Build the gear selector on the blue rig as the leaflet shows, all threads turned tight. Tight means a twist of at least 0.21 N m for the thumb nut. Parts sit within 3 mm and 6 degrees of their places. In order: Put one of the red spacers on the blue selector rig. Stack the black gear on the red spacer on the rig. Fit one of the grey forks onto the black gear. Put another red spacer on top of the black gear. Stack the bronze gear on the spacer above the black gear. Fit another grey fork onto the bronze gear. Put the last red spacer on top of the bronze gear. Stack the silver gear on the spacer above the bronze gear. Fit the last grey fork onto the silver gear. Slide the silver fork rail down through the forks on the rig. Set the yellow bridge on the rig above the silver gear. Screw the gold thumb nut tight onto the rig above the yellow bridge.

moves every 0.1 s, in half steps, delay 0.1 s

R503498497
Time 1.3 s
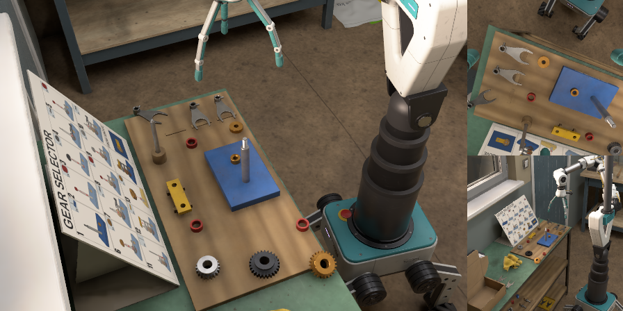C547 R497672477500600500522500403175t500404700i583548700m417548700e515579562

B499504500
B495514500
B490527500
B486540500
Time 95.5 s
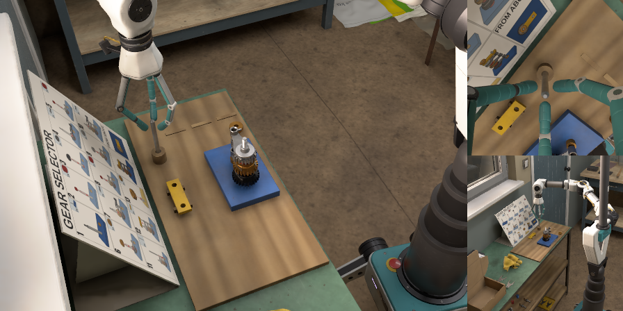C547 R453698455500600500585500552023t500482699i516509699m484509699e517625518

Rt500504500i494496500m507496500
Ri492495500m504498500
Rt500504500i497498500m504498500
Rt500504500i497499500m503498500
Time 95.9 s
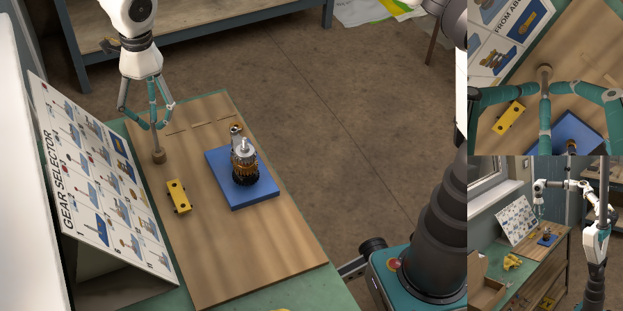C547 R453698455500600500585500552012t500486699i509505699m489506699e517625518

Rt500504500
Rt500502499i496498499m503498499
Rt500509496i486492494m513493494
Rt500517493i477487489m522487489
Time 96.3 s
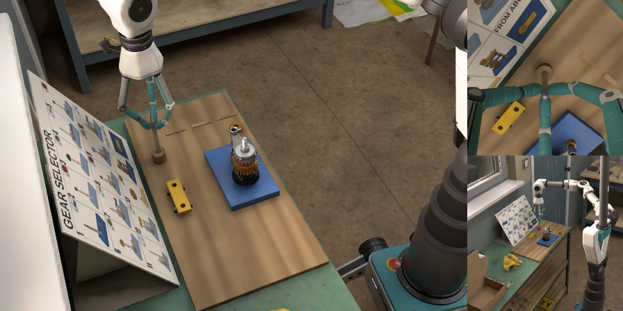C547 R453698455500600500585500552007t500489699i508505699m491505699e517625518

Rt500518492i477486488m524487488
Rt500519492i476485487m525486487
Ri476485487
Ri474484487m526485487
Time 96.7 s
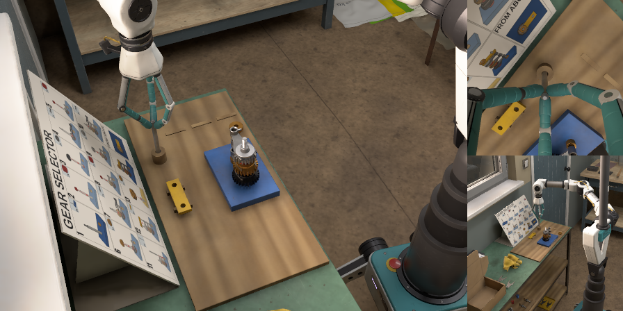C547 R453698455500600500585500552004t500491697i506504698m492504698e517625518

hold
R502494499
R502484499
R503472497
R503464497
R506458498
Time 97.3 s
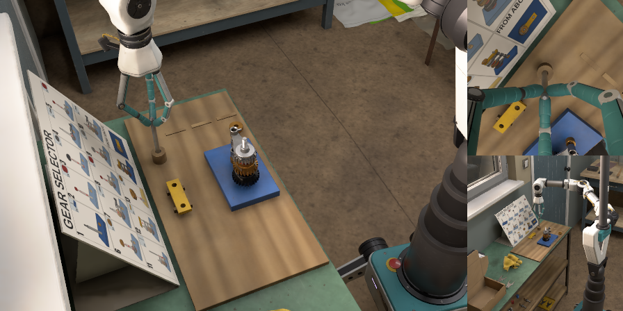C547 R453695455500600500585500552004t500491697i506504698m492504698e517624518

R509452498
R519442498
R539426494e513464510
R559408490e520454518
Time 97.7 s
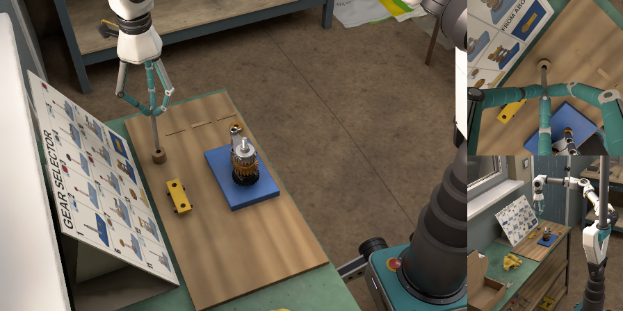C547 R455687455500600500585500552004t500491697i506504698m492504698e518621518

R578394488e526450525
R591392485e529448526
R607404482
R618424480
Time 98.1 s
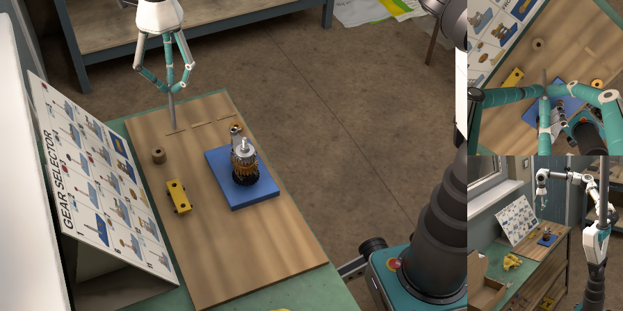C547 R468670453499600500585501552004t500491697i506504698m492504698e523612522

R628456480
R625486482
R604506485
R576512489
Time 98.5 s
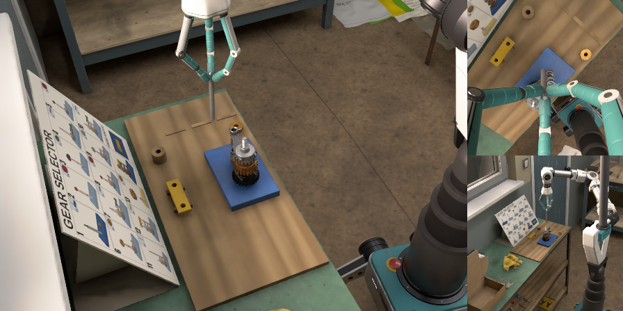C547 R489663449499600500585501552004t500491697i506504698m492504698e527606527

R543510493
hold
R507500496
hold
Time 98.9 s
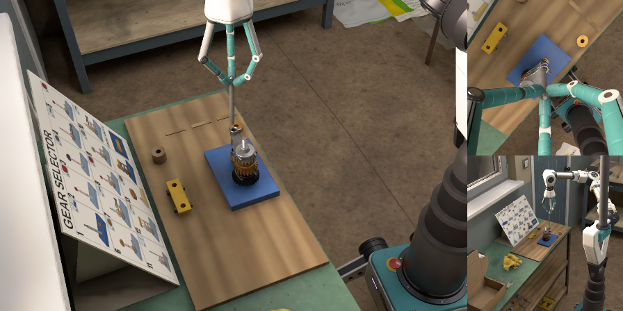C547 R497665449499600500585500552004t500491697i506504698m492504698e528606530

hold
R500510500499500496500
R498522501498500491500
R498528501
R500524500t500518493i474484486m527484486
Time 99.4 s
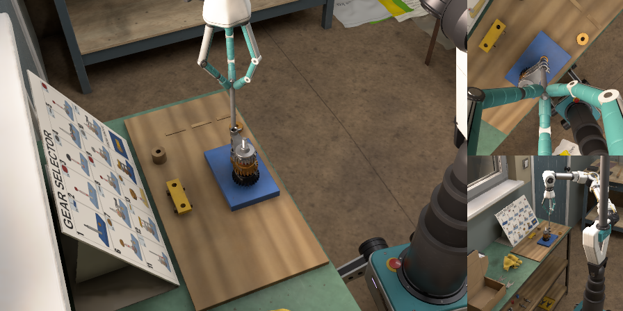C547 R496667449503600500585498552004t500491697i506504698m492504698e528608530

R502526499
R504532499
R503538500e497514505
R502540499e497514505
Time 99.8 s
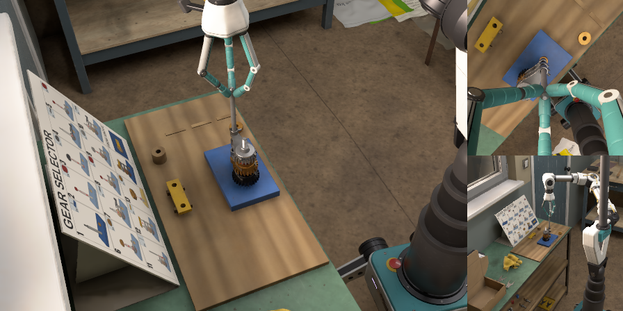C547 R496673449504600499585497552004t500491698i506504698m492504698e527611531

R502540499
R502542496
R500540497
R502540499
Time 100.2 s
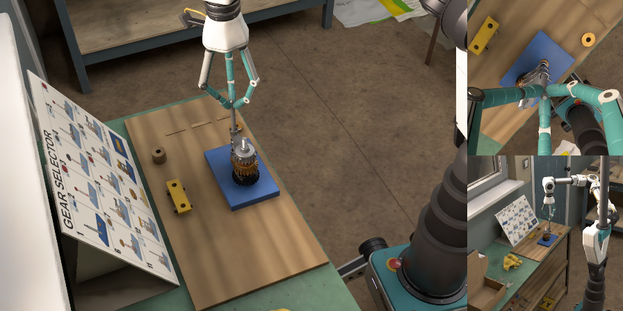C547 R496681449504600499585497552004t500491698i506504698m492504698e526613531

R504538499
R504538499
R504534499
R504530499
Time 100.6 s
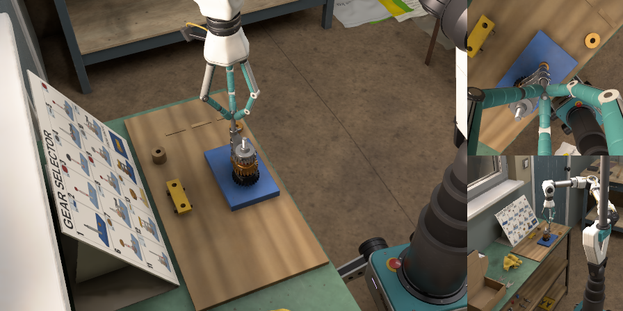C547 R496688449504600499585497552004t500491698i506504698m492504698e525616532

R504524499
R504520499
R502514496503500500500
R501506494
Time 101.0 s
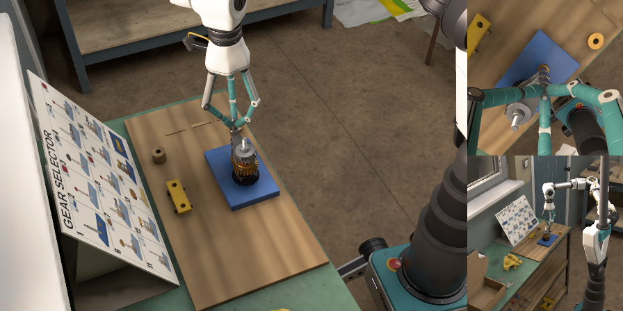C547 R496693449504600500585497552004t500491698i506504698m492504698e525619532

R501498492506500501500
R502498493
R502498493
hold
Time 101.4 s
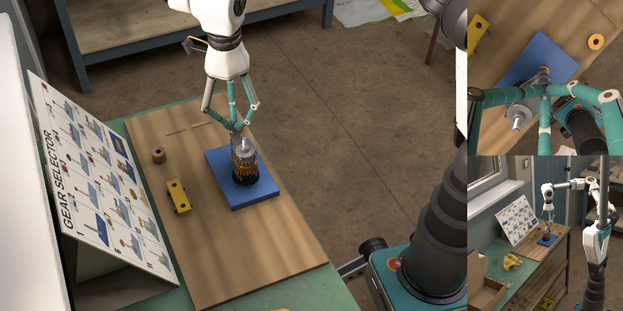C547 R496693448503600502585496552004t500491698i506504698m492504698e524618530

hold
Rt500513495i480487489m520489490
Rt500504498i493496497m507496497
R503496497t500499500i501500500m499500500
R503480497t500499500i501501500m499501500
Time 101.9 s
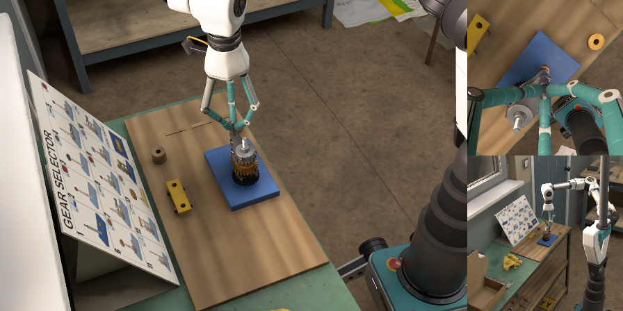C547 R496693448503600502585496552005t500490698i507504698m492504698e524618530

R500466497t500499500i501501500m498501500
R487462490500502500500t500498500i501501500m498501500e501482489
R468474480501506502500t500494500i506503500m495503500
R437492461500512503500t500487501i512507500m489506500
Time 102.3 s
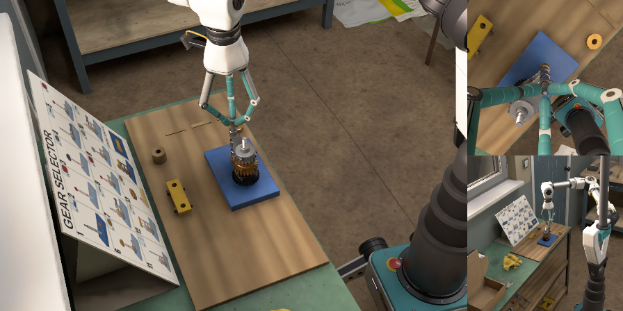C547 R495689448503600502585496552009t500488698i509505699m490505698e524616529

R411510446498516504500t500483502i516509501m485509501
R401538436497518505500t500483501i515509501m485509501
R404566434497518505500t500490501
R422590437498514504500t500496500
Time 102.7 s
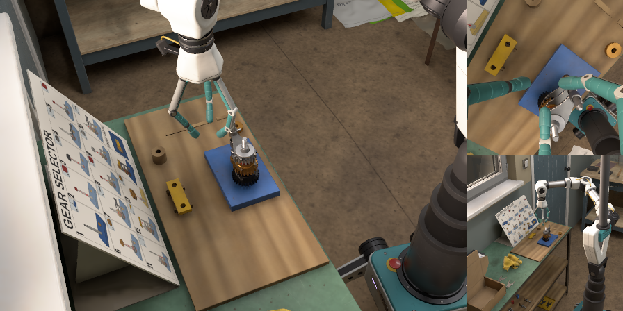C547 R482690440502600501589497545046t500470699i525515699m475514699e520617518

R439602444498510504500
R460592458
R476570471498504504500
R490538485
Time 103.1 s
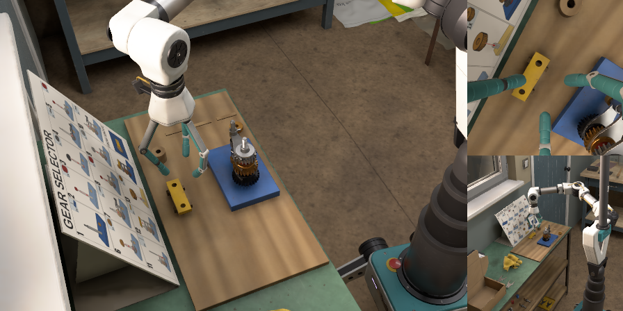C547 R469707430501600500592499538055t500466699i529517700m471517699e514626506

hold
hold
hold
R502512499
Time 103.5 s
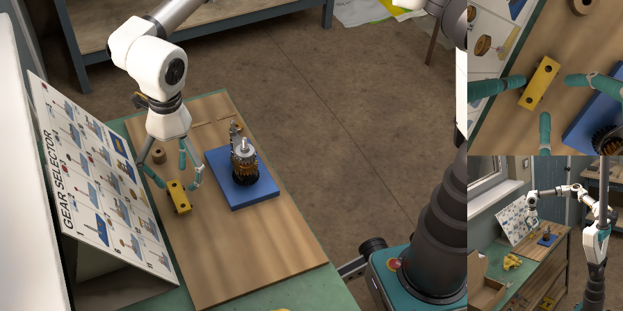C547 R467712428500600500593500538055t500466699i529517700m471517699e514629504

R502526499
R503540500e496516495
R503542500
R503536500
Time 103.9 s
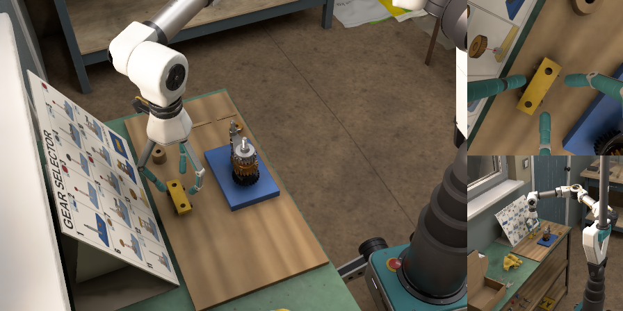C547 R467716428500600500593500537055t500466699i529517700m471517699e513631504

R502528499500502500500
R502516499
hold
hold
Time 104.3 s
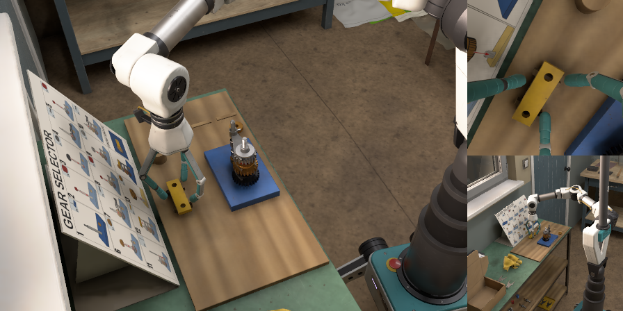C547 R467722428500600500593500537055t500466699i529517700m471517699e513633503

Rt500503500i497498500m502499500
Rt500508500i493495500m507496500
Rt500512500i489494500m510494500
Rt500511500i490494500m510494500
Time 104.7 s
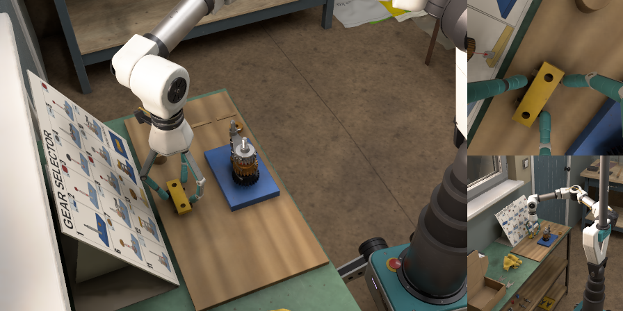C547 R467722428500600500593500537049t500469699i526515700m473516700e513633503

Rt500503499i496498499m503498499
Rt500506497i491494496m506495497
Rm506495497
R503498497t500509498i491493497m507494498
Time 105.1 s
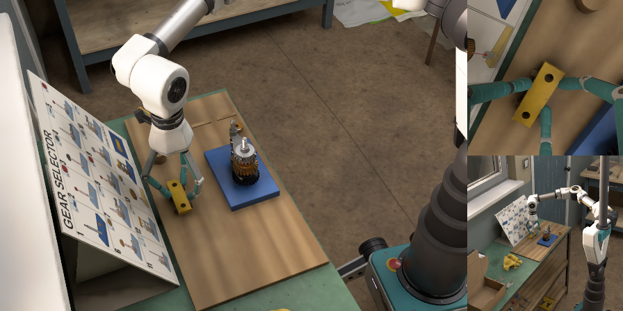C547 R467722428500600500593500537036t500475699i521513699m480513699e513633503

Rm505495499
Rm504494499
Rm503494499
hold
R503496497
R503482497i493492498m502493498
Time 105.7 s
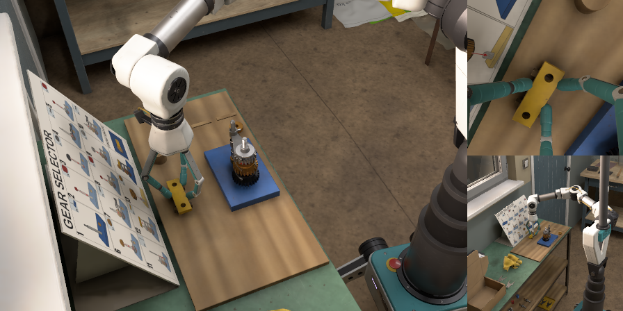C547 R467722429500600500593500537033t500475699i520512699m482512699e513633503

R506466498
R514446501
R526430507t500508498i497494499m501495499
R541408513t500507498i499495499
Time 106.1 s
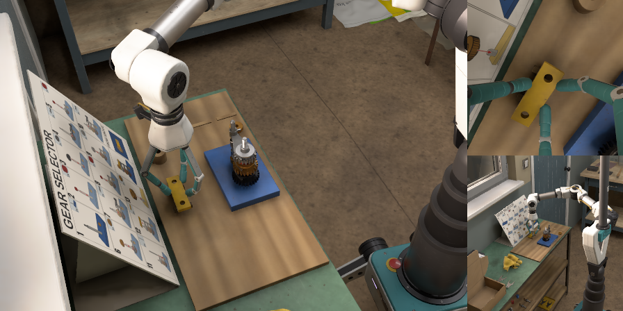C547 R468718428500600500593500537033t500475699i518511699m481511698e513631504

R557392515t500508498i498494499
R572386521t500509498i497493498m502495499
R582388524i496492498m503494499
R588398526502500499500
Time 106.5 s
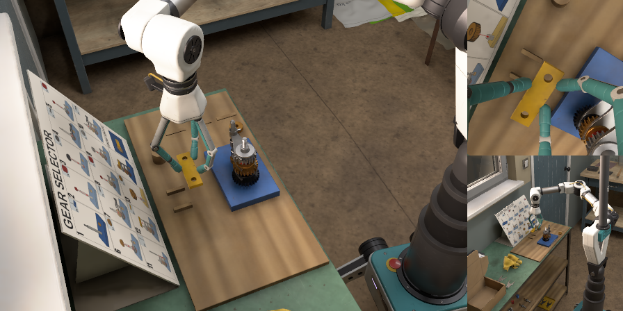C547 R474703431500600500593500537033t500474699i518511699m481511698e516622511

R588410526i497492499m502494499e528452547
R577434522t500510498
R560452516
R533476509
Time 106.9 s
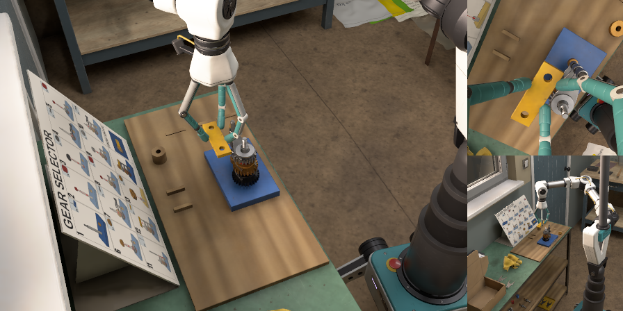C547 R491685436499600500593500537033t500474699i519511699m481511699e521613519

R515488503
hold
hold
hold
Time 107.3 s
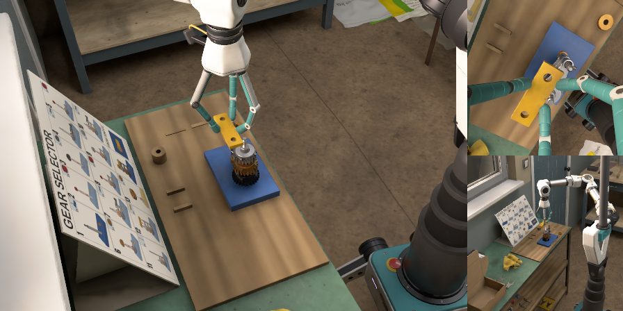C547 R495683437500600500593500537033t500474700i519511699m481511699e522611521

R505498503500498500500
R509498508
R512500511498498501500
R513498513498498501500
R513498513498496501500
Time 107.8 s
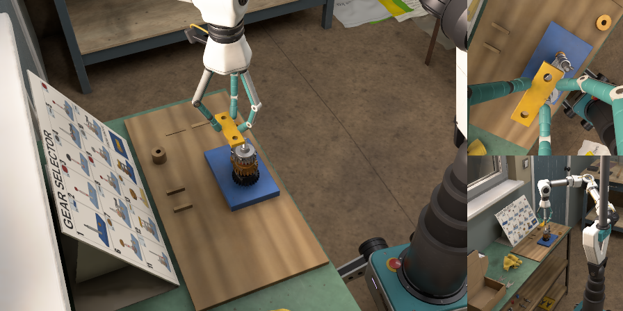C547 R496683438500600500593500538033t500474700i519511699m481511699e523612523

R511498514
R511500514498498501500
R511500514498498501500
R512500511
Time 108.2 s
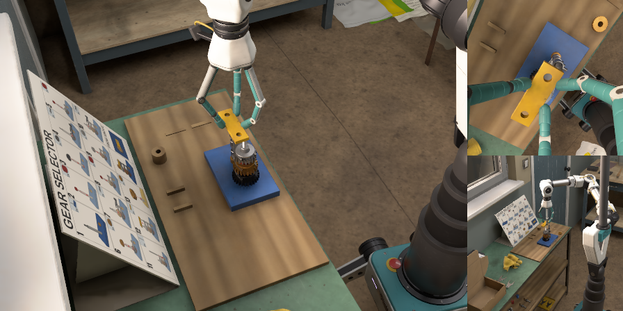C547 R497683440500600499592501539033t500474700i519511699m481511699e524612526

R512502511498496501500
R512506511
R510512510
R508518506
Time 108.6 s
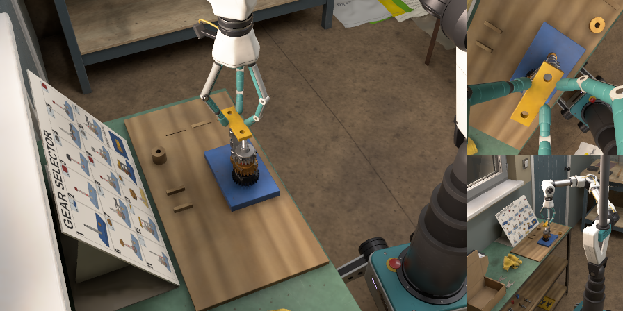C547 R499684443499600498591502541033t500474700i519511699m481511699e525613529

R505524503
R504524502
R504524499
R503526497
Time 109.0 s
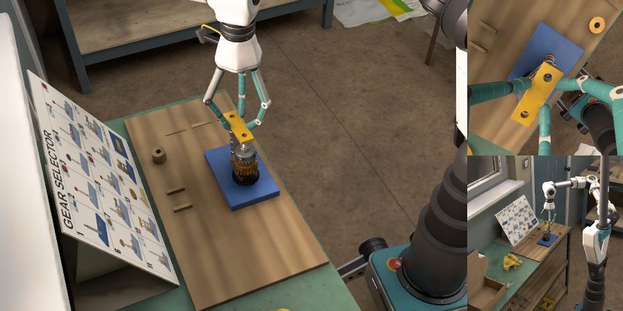C547 R500688444499600498591502541033t500474700i519511699m481511699e525615531

R503528497
R503520497
hold
R503500497
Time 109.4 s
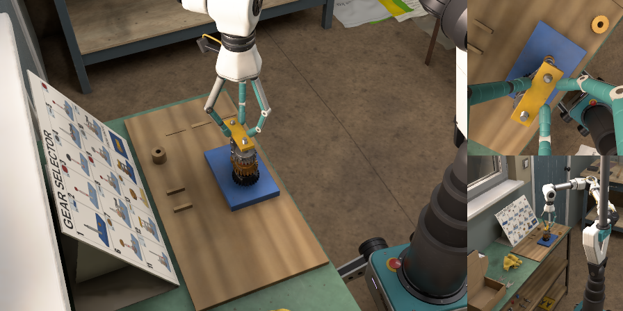C547 R500693444499600498591502541033t500474700i519511699m481511699e524617531

hold
hold
R502498499t500505499i498496499m501497500
Rt500499500i500500501m500499500
Ri501500500m499500500
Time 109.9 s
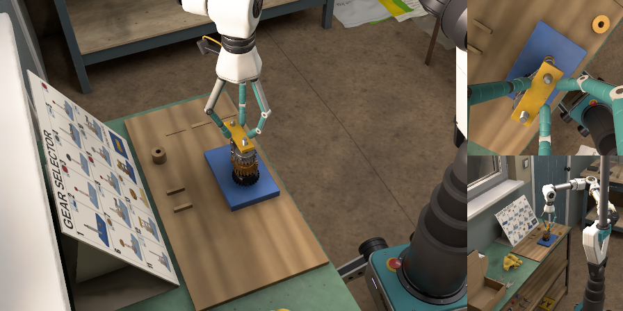C547 R500694444499600498591502541034t500474700i519511699m481511699e524618531

Rt500499500i502501500m498501500
hold
hold
R503486497t500496500i505502500m496503500
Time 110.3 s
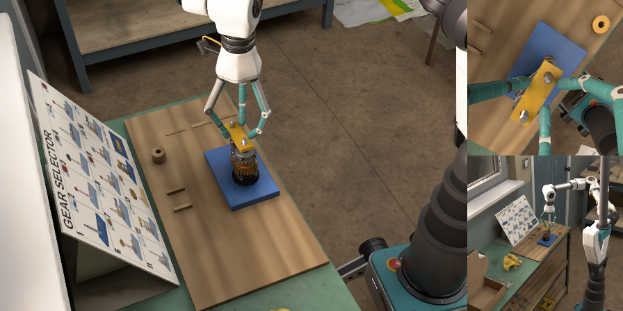C547 R500694444499600498591502541037t500472700i520512700m479512699e524618531

R503466497i506503500m495503500e508484506
R503446500t500498500
R503436503
R497448515501498502500t500503499i496498499m502499500
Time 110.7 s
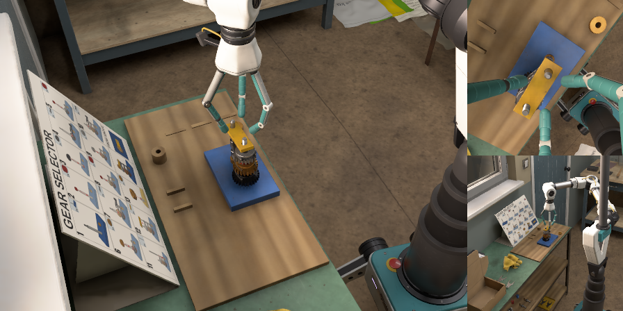C547 R500689444499600498591502541047t500468700i526515700m475515699e525615531

R488470536501496502500t500507498i490495497m508495498
R479502566502492499500t500502500i498499500m501499500
R474530594502490499500i503502501m498501501
R478560606502490499500
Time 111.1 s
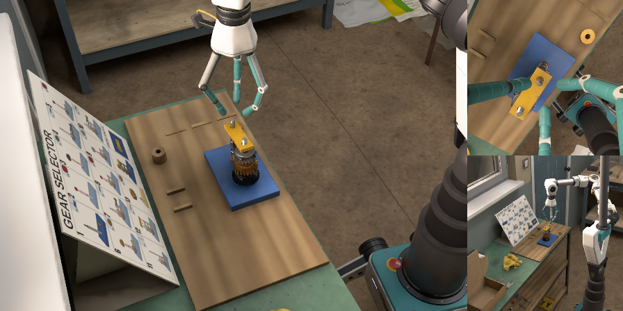C547 R497684452499600498590502544038t500473699i521512699m478512698e528614535

R490586601503490500500e536552582
R501604587503490500500e533552569
R510612575503490500500e531552560
R513602559502492499500
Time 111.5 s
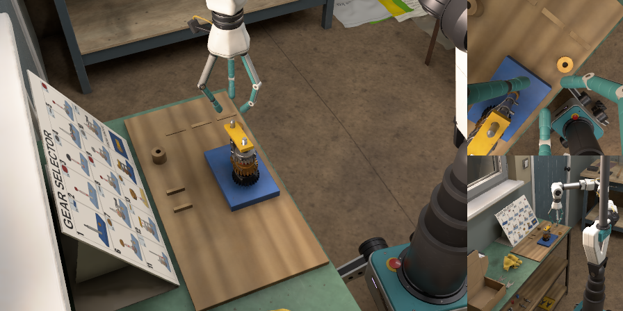C547 R495699470499600499587501549044t500472700i525514699m476514700e533623549

R511578545502494499500
R509550526
R505524512
R503506503501498502500
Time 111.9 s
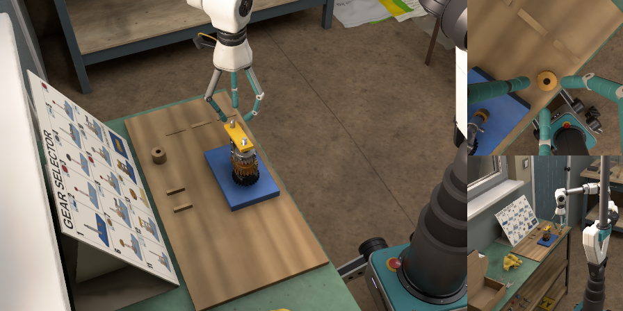C547 R497713477500600500585500552044t500472700i525514700m476514700e537630555

hold
hold
R503498497500500500500
R503506497
R503518497
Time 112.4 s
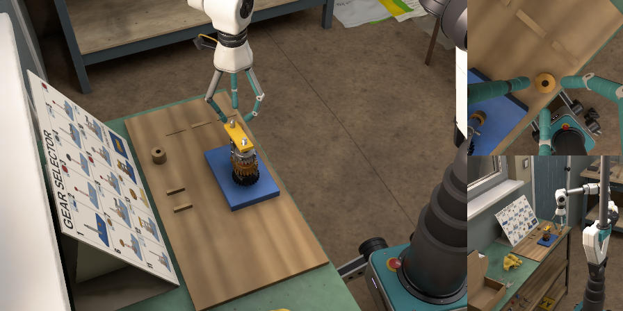C547 R497713478500600500585500553044t500472700i525514700m476514700e537630556

R502530499
R502538499
R502540499
R503534497
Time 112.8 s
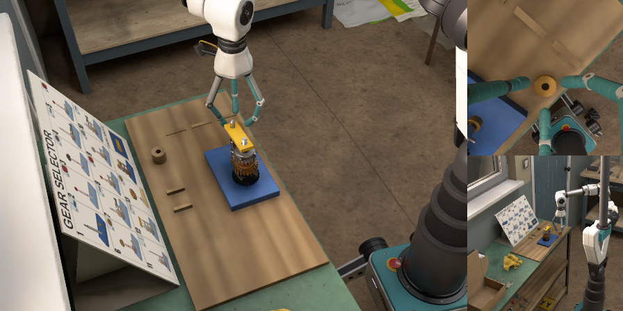C547 R497718478500600500585500553044t500472700i525514700m476514700e537632555

R503522497
hold
hold
R503498500
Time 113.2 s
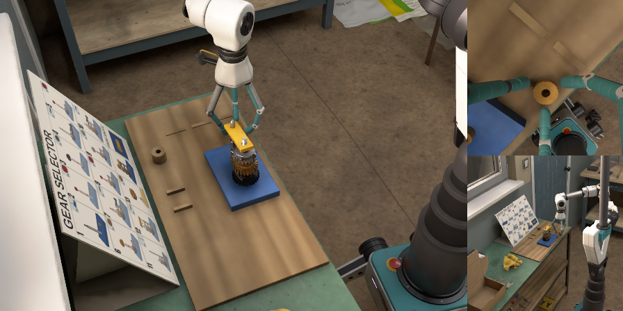C547 R497723477500600500585500553044t500472700i525514700m476514700e536634555

Rt500505500i496497500m505497500
hold
R502498499t500505500i496497500m505497500
Rt500505500i496498500m505498500
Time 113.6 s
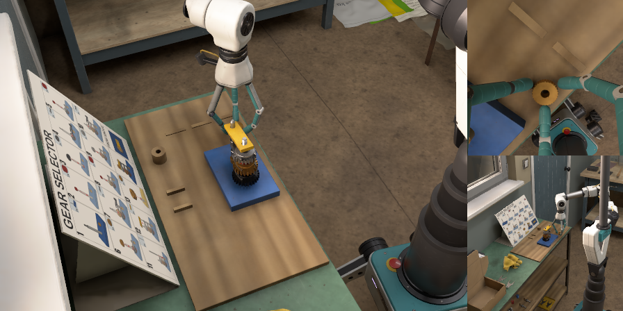C547 R497723478500600500585500553035t500476700i521512699m480511700e536634555

Ri496498500m503498500
Rt500504499i495497499m505497499
Rt500507498i490495497m510494497
Rt500508497i490495496m511494496
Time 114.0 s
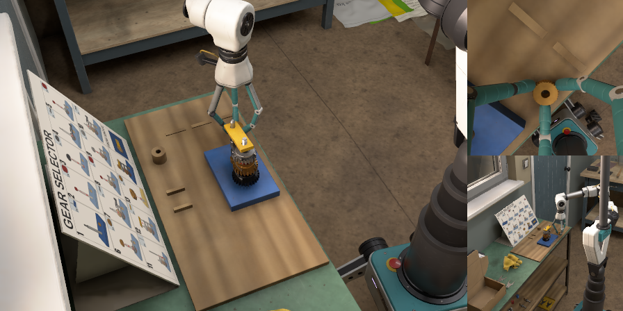C547 R497723478500600500585500553028t500480699i518510700m483510700e536634555

Ri491495497
Rt500506498
Rt500507498i490494497m511494496
Rt500508498i489494496m512493496
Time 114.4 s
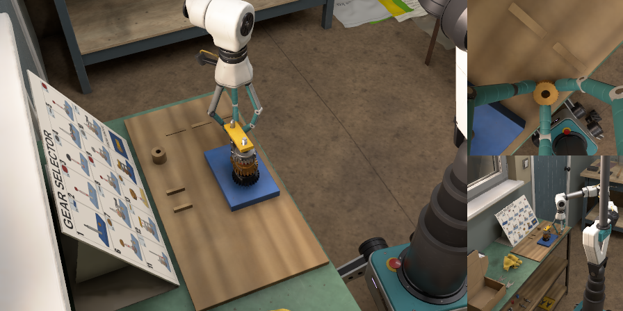C547 R497723478500600500585500553027t500481699i518510699m484510699e536634555

Ri488494496
Ri488493496
R503488497t500509497m513492495
R503472497i487493496
R503444495500492500500e505480503
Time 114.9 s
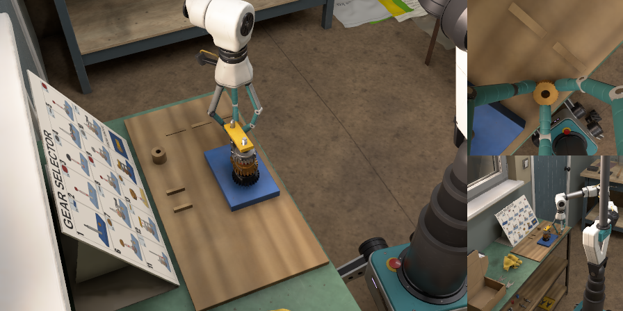C547 R497723478500600500585500553026t500481699i518510699m484510699e536634555

R502416490500480500500m514492495e506470498
R503400479500454500500t500510497i486492495e501464492
R503398466500424500500i485492495m515491494e492466481
R504406458502400499500e484466471
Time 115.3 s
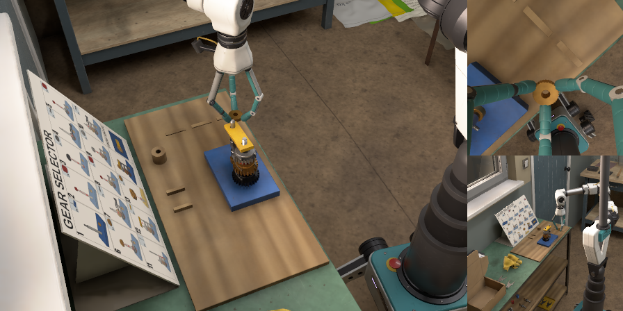C547 R497711476500600500578500562026t500481698i518510699m484510699e537629555

R503412453502390499500
R505418452500388500500
R505424452500386500500
R506432454500386500500
